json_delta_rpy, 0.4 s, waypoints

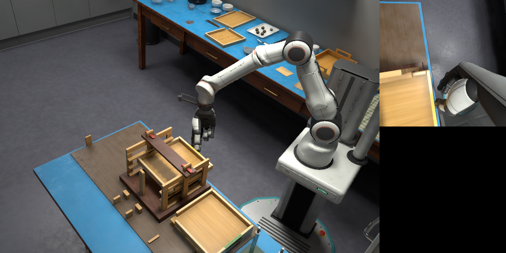R 310 -449 104, 59 40 -71, -59 -39 -71, 24, tips 21 44 177, 33 89 178, 9 89 178, -14 57 93, -30 55 85. Base. Camera 1330 203 1255, -63 -43 -65, -61 79 7

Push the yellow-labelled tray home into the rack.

{"arm": {"position": {"x": 10.5, "y": -2.2, "z": 0.7}, "rotation": {"roll": 0.0, "pitch": -0.1, "yaw": -0.1}, "grip": 0.18, "thumb": {"thumb_x": 0.8, "thumb_y": 0.1, "thumb_z": 0.3}, "index": {"index_x": 0.4, "index_y": 0.3, "index_z": 0.6}, "middle": {"middle_x": 0.0, "middle_y": 0.2, "middle_z": 0.1}, "ring": {"ring_x": 0.2, "ring_y": -0.3, "ring_z": -0.6}, "little": {"little_x": 0.2, "little_y": 0.1, "little_z": 0.0}}, "base": {"forward": 0.0, "left": -0.1, "turn_left": 0.0}}
